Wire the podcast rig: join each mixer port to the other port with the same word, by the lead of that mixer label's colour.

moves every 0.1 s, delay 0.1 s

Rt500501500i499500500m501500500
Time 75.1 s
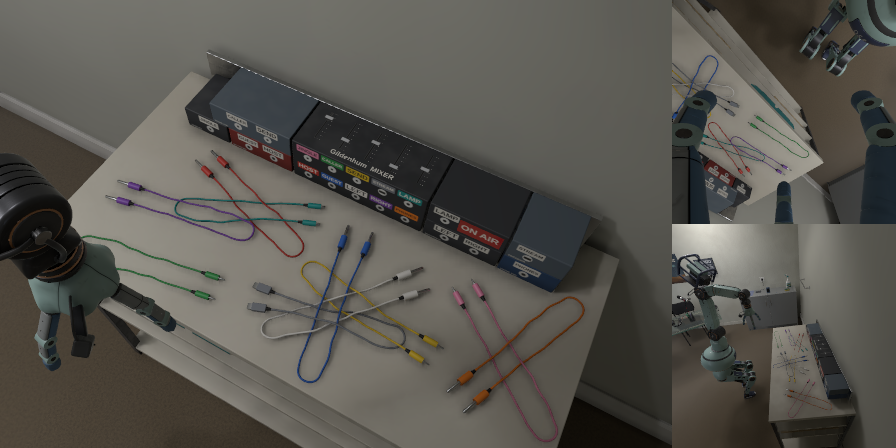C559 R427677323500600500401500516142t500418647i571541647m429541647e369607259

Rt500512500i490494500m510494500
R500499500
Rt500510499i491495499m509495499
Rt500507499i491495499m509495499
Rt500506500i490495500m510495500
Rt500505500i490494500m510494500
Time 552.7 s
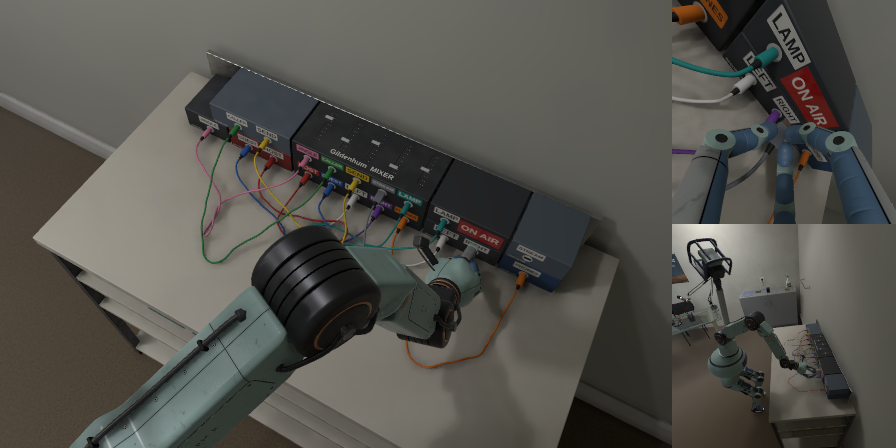C559 R564745380545555570588459476011t500484646i508505643m487508646e495637314

Rt500503499i503502501m500496499
hold
Rm502497499
hold
R501501500
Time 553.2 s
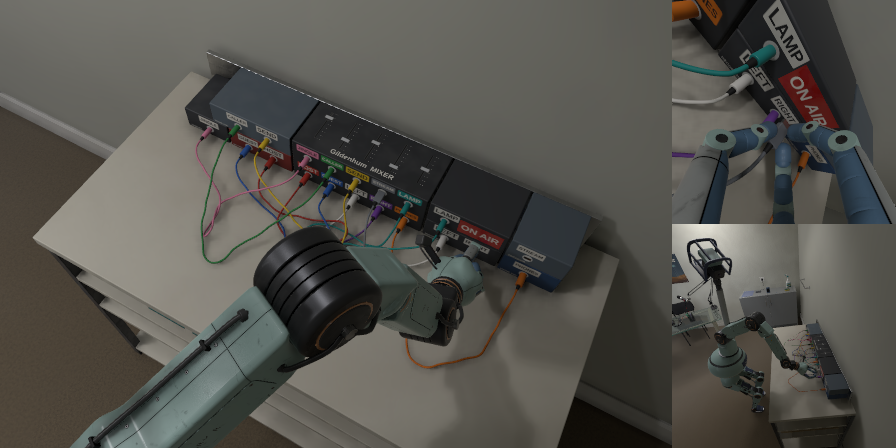C559 R565745380545555570588459476015t500483646i511506644m485508647e496638314

R503504503500498500500m504497498
R505508507500496501500i499499500m505496498
R507512508500495502500
R506513508500495502500t500504499
R504511506500497502500
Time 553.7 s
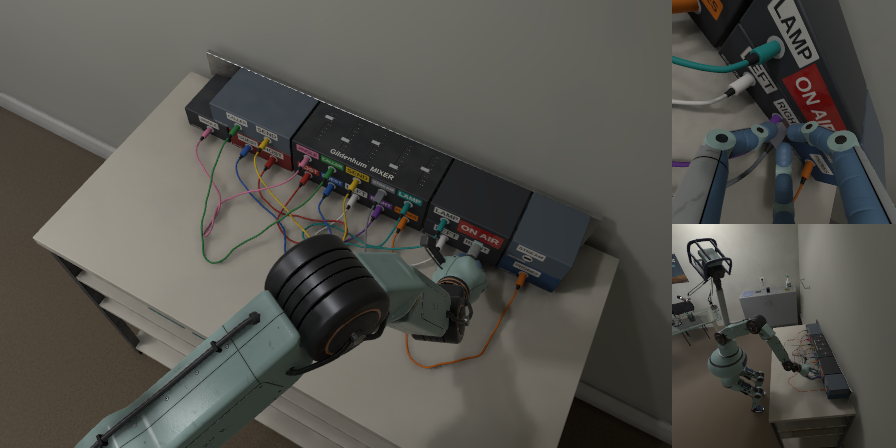C559 R567748383541556572589460480014t500483646i511506644m486508647e498642315

R502507504
R501504501
R500502500501500499500t500503499m503497498
R499504500502499498500t500501499m501499499
R499505500503499497500t500499500i501500500m499500500
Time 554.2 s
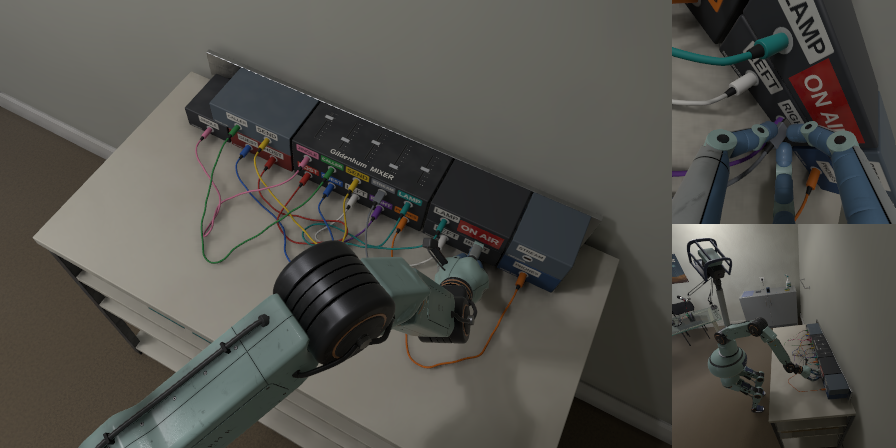C559 R568752384539556573590461482013t500484647i510506644m486508647e500646315

R499507500504499496500t500498500i501501500m498500500
R499508500505499495500t500499500i500500502m500499500
R500506500504499496500m500499500
R500503499503500497500
R500501499t500502499i499500499m503498499
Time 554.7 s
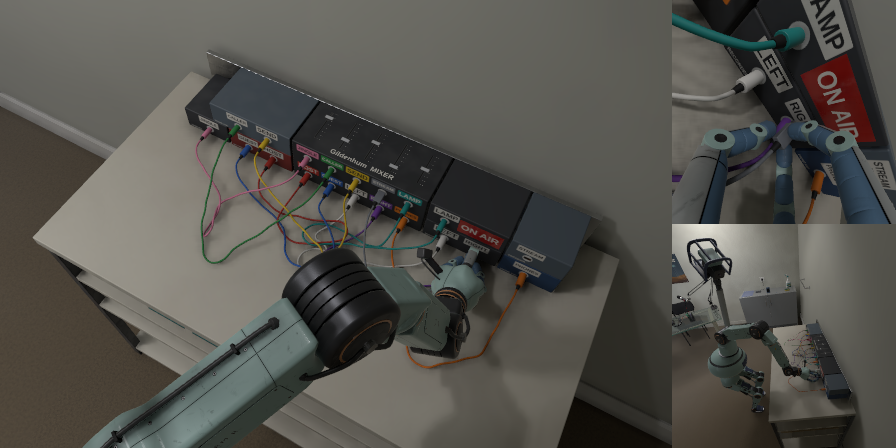C559 R568755385541548578588456481016t500482647i512506647m485509647e502651316

Rt500505498i496498497m506496497
Rm505497498
Rm505497498
R499496499t500504498i495497497m506497497
R498491498t500505498m506496496
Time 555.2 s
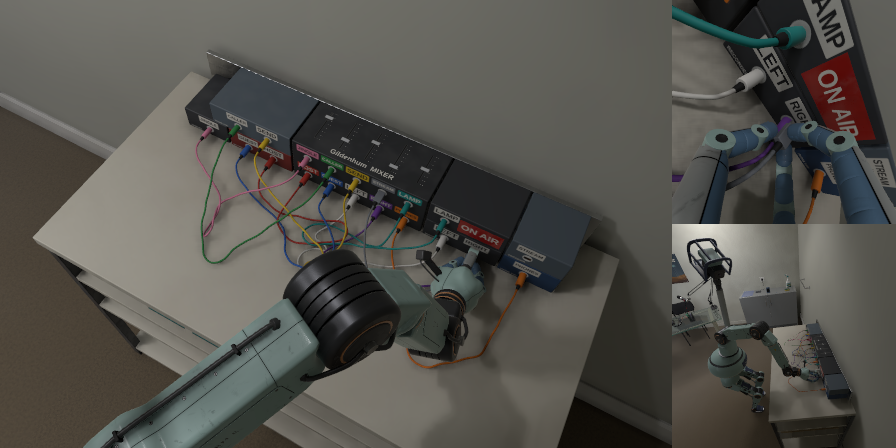C559 R568755384541547578587456480013t500484646i511506645m487508646e502652316

R498488497
R498489497i495497497m506496497
R499492498i494497497
R500497499t500505498
Rm506495497
